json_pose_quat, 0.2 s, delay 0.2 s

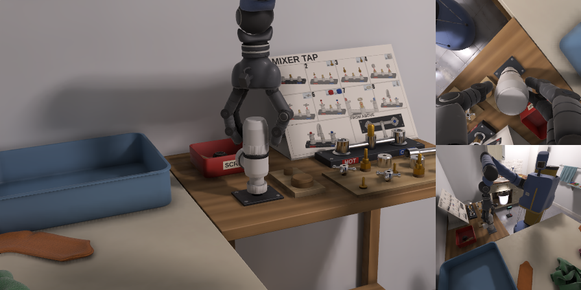R 814 -14 150, 0 0 -100, 91 42 0, 63, tips 0 -43 176, 15 43 178, -15 43 178. Base. Camera -66 778 513, 75 -58 -31, -62 -78 -5
{"arm": {"position": [0.814, -0.014, 0.150], "rotation": [0.001, 0.540, 0.841, 0.001], "gripper": 0.063, "thumb": [0.000, -0.043, 0.176], "index": [0.015, 0.043, 0.178], "middle": [-0.015, 0.043, 0.178]}, "base": [0.000, 0.000, 0.000]}

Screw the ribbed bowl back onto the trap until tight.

{"arm": {"position": [0.816, -0.015, 0.150], "rotation": [-0.001, 0.160, 0.987, 0.002], "gripper": 0.064, "thumb": [0.000, -0.044, 0.176], "middle": [-0.015, 0.044, 0.178]}}
